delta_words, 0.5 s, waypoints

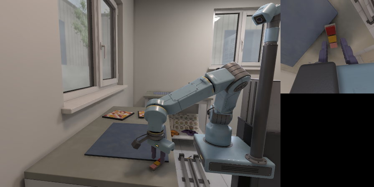R 64 346 592, 1 99 11, 71 7 -70, 32. Base. Camera 386, 0 15 99, 100 -1 0

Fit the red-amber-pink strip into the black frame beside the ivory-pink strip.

R left 1 down 18 away 1 tipnear 1 B500500500
